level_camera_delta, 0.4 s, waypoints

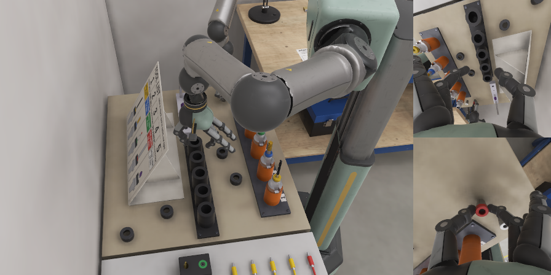R 81 1054 1191, 5 100 5, 52 -7 85, 19, tips 0 -20 145, 23 89 140, 0 17 146, -23 88 140. L -21 815 714, 2 100 0, -99 2 15, 46, tips 0 33 145, 23 -103 129, 0 -31 147, -23 -102 129. Base. Camera 1951, 1 74 67, 100 -1 0

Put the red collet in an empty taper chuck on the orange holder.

R510439463501502500486t500513495i500492504m500480492r500492503 L500500500500500500499t500500500i500500500m500500499r500500501 B500500500
